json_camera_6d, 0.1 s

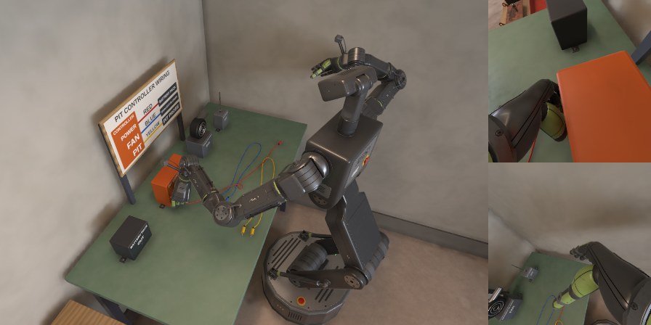R 325 -419 1444, -78 40 48, 24 -51 83, 96, tips 15 -12 123, 21 106 124, 4 106 125, -13 107 122, -28 104 102. L -309 165 1419, -23 39 89, 19 -88 43, 6, tips 18 -32 106, 18 -62 108, 7 -43 72, -10 -41 63, -22 -39 58. Base. Camera 1963, 1 -71 -70
{"right": {"position": [0.325, -0.419, 1.444], "rotation": [-0.572, -0.764, -0.299, 0.243, -0.506, 0.827], "gripper": 0.096, "thumb": [0.015, -0.012, 0.123], "index": [0.021, 0.106, 0.124], "middle": [0.004, 0.106, 0.125], "ring": [-0.013, 0.107, 0.122], "little": [-0.028, 0.104, 0.102]}, "left": {"position": [-0.309, 0.165, 1.419], "rotation": [-0.954, -0.271, -0.131, 0.191, -0.882, 0.432], "gripper": 0.006, "thumb": [0.018, -0.032, 0.106], "index": [0.018, -0.062, 0.108], "middle": [0.007, -0.043, 0.072], "ring": [-0.010, -0.041, 0.063], "little": [-0.022, -0.039, 0.058]}, "base": [0.000, 0.000, 0.000]}

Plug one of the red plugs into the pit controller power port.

{"right": {"position": [0.325, -0.419, 1.444], "rotation": [-0.571, -0.764, -0.301, 0.242, -0.507, 0.827], "gripper": 0.096, "thumb": [0.015, -0.012, 0.123], "index": [0.021, 0.106, 0.124], "middle": [0.004, 0.106, 0.125], "ring": [-0.013, 0.107, 0.122], "little": [-0.028, 0.104, 0.102]}, "left": {"position": [-0.305, 0.165, 1.417], "rotation": [-0.941, -0.303, -0.149, 0.216, -0.879, 0.424], "gripper": 0.007, "thumb": [0.018, -0.031, 0.107], "index": [0.018, -0.063, 0.108], "middle": [0.007, -0.043, 0.073], "ring": [-0.010, -0.041, 0.064], "little": [-0.021, -0.039, 0.060]}, "base": [0.000, 0.000, 0.000]}
